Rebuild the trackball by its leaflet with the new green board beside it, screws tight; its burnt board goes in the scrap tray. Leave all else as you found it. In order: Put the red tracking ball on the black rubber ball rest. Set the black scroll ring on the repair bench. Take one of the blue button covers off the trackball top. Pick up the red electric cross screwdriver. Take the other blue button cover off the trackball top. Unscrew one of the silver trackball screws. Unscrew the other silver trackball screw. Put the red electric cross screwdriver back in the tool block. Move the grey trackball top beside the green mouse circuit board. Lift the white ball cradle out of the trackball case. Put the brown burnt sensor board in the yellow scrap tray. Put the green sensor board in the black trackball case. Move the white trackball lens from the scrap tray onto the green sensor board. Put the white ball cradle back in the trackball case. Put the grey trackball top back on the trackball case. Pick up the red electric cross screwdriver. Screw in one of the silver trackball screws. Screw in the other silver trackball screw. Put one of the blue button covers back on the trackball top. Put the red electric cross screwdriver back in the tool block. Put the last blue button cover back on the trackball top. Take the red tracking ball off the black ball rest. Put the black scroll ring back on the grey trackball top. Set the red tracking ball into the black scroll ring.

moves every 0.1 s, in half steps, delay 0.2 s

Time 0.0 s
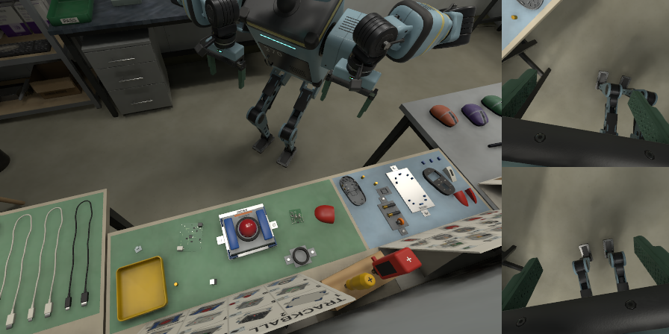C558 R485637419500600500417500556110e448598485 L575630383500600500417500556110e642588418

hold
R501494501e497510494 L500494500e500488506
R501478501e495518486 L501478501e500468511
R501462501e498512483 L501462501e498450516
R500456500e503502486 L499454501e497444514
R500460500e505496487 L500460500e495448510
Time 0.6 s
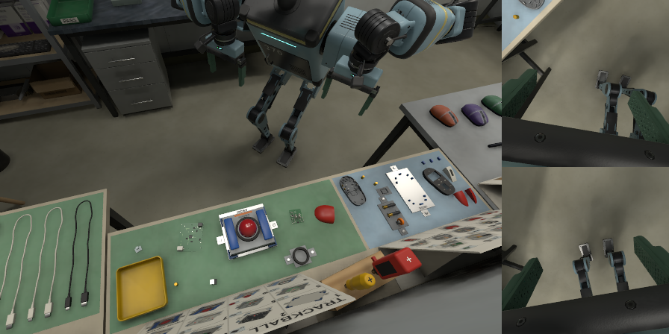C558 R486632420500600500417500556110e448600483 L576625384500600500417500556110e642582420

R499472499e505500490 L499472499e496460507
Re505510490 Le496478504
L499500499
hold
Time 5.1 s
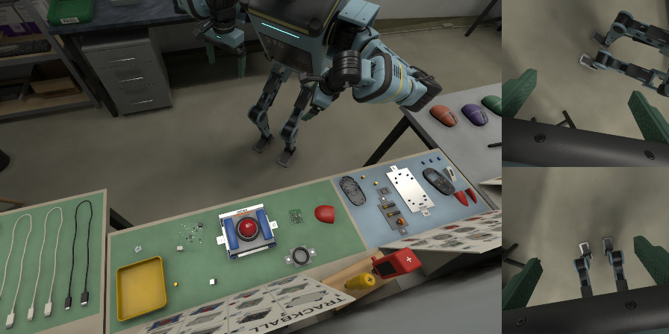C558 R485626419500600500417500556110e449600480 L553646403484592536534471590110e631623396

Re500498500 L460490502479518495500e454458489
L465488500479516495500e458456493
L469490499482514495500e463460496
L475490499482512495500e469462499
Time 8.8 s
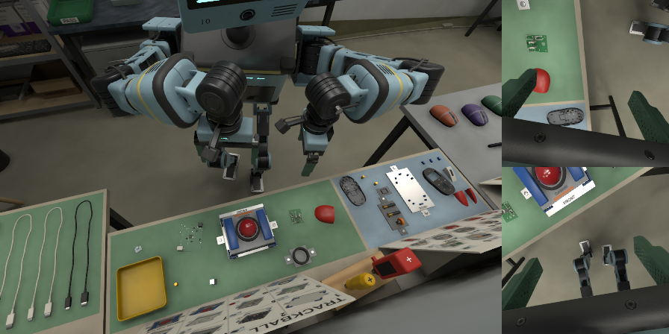C558 R495626323500600500400500497110e431600346 L546639339500600500497500600110e612601375

B551478551
B546480546
B541482540
B536485534
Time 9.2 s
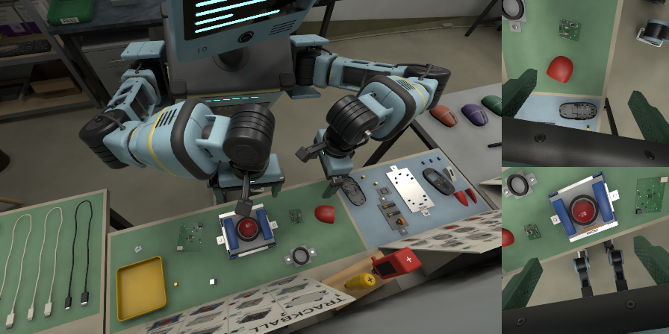C558 R507626301500600501402500481110e440600315 L555639325500600500481500598110e614601372

B529487529
B522490523
B516493516
B509496508
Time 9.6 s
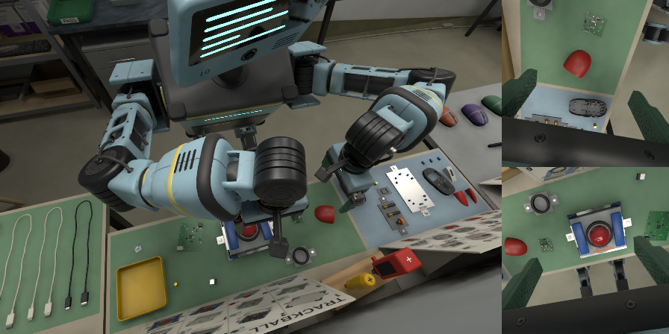C558 R517626288500600501404500472110e447600298 L562639316500600500472500596110e616601369

hold
hold
hold
hold
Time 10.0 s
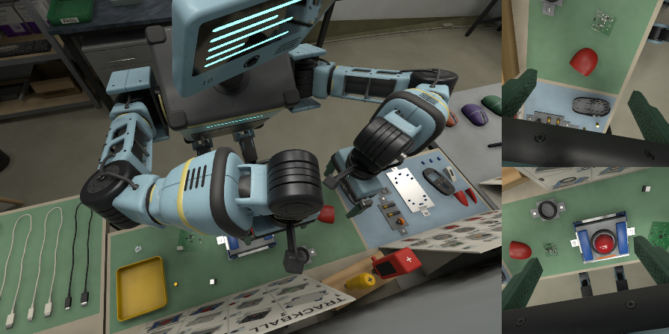C558 R519626286500600500405500470110e448600295 L563639315500600500470500595110e616601369

hold
hold
L500500500
hold
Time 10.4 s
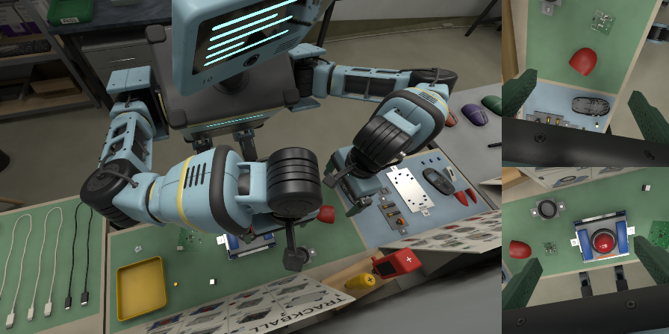C558 R519626286500600500405500470110e448600295 L563639315500600500470500595110e616601369

hold
R494510497500510500476e486492500
R487520495500520500500e476488498
R479528492500530500500e465484497
R476534492500536500500e460480499
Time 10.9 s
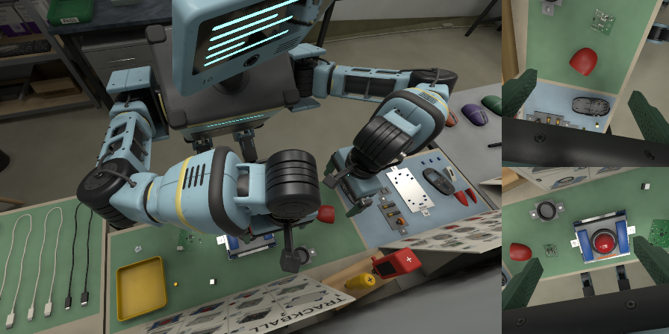C558 R518628285500600500403500477095e446599294 L563639315500600500470500595110e616601369

R475536491500538500500e460484499
R476536492500538500500e466496496
R476536489500538500500
R476538489500538500500
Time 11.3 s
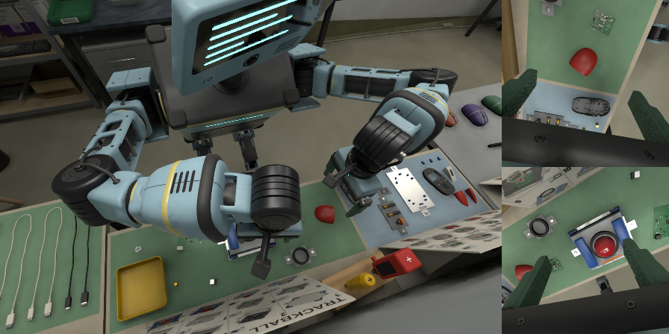C558 R512636284500600500400500504086e438596294 L563639315500600500470500595110e616601369

R476538492501538499500
R475536491500538500500
R475536491500538500500
R476536492500536500500 L496500498500500500460
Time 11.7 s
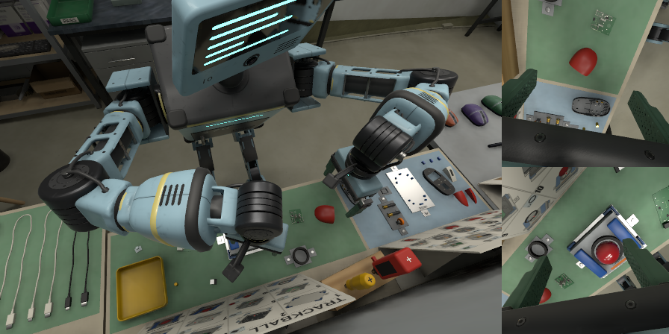C558 R507644282500600500405500532086e432599292 L563639315500600500470500595110e616601369

R475538491500536500500 L473508495500500500460
R475538491500538500500 L445518491500500500460
R475538491500538500500e476510498 L421526486500500500474
R475536491500538500500e475506499 L406532481
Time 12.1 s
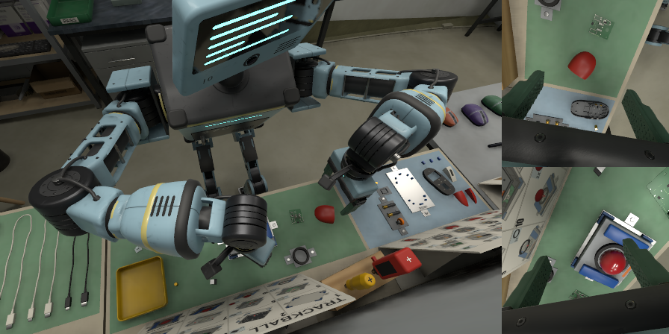C558 R502652280500600500418500557086e426603291 L557641314500600500470500595080e614601365

R476534492500538500500 L399534480
R476536492500538500500 L397534481e436498434
R475538491500538500500 L397534484501502501500e431500438
R475536491500538500500 L397532481e426500441
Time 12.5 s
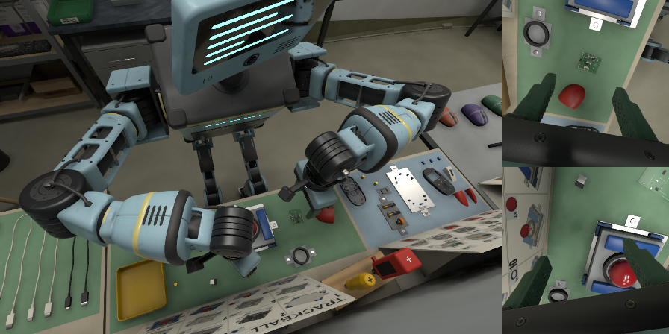C558 R497660278500600500438500578086e421605291 L536648310501600500470500595068e601600351

R478536491500536500500 L397532481
R478534491500534500500 L404532483
R482528492499528499500 L423528488
R486520497499522499500 L444520490
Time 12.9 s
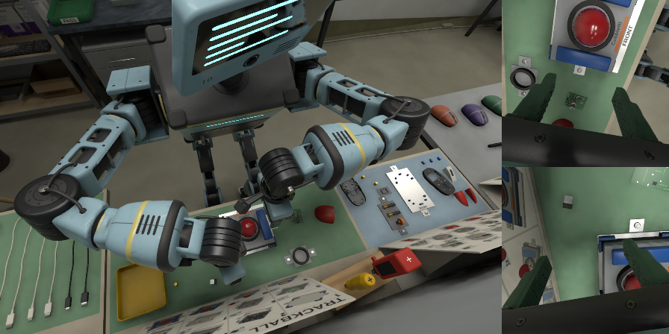C558 R492668276500600500461500592086e416608290 L515655306501600501471500596068e585602338

R493512498500512500500 L470508495
L490502498
hold
hold
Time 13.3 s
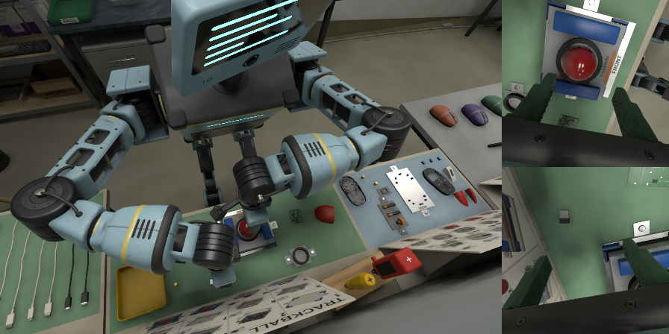C558 R490671275500600500471500596086e414610290 L507658304500600500471500596068e578603335

L499514493
L496528487
L496532484
L495530486e492510494
